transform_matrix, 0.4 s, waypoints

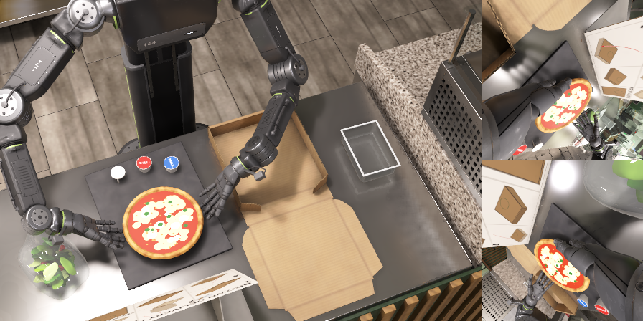R 542 -291 122, 9 98 19, 19 17 -97, 38, tips 57 74 73, 28 120 82, 4 129 86, -19 118 86, -41 101 73. L 540 -61 119, 10 -98 18, -18 15 97, 38, tips 58 -74 73, 28 -120 82, 5 -129 86, -19 -121 82, -40 -100 75. Base. Camera 1393 -307 1736, -49 20 -85, 35 94 2
right matrix: 0.979 0.186 0.086 0.542 -0.118 0.168 0.979 -0.291 0.168 -0.968 0.186 0.122; gripper: 0.038; thumb: 0.057 0.074 0.073; index: 0.028 0.120 0.082; middle: 0.004 0.129 0.086; ring: -0.019 0.118 0.086; little: -0.041 0.101 0.073
left matrix: 0.978 -0.182 0.100 0.540 0.129 0.155 -0.979 -0.061 0.162 0.971 0.175 0.119; gripper: 0.038; thumb: 0.058 -0.074 0.073; index: 0.028 -0.120 0.082; middle: 0.005 -0.129 0.086; ring: -0.019 -0.121 0.082; little: -0.040 -0.100 0.075
base: 0.000 0.000 0.000

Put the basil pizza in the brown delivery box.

right matrix: 0.979 0.186 0.089 0.541 -0.120 0.165 0.979 -0.272 0.167 -0.969 0.184 0.121; gripper: 0.037; ring: -0.019 0.122 0.081; little: -0.041 0.102 0.072
left matrix: 0.978 -0.182 0.104 0.539 0.132 0.150 -0.980 -0.079 0.163 0.972 0.171 0.118; thumb: 0.057 -0.074 0.073; little: -0.040 -0.101 0.072
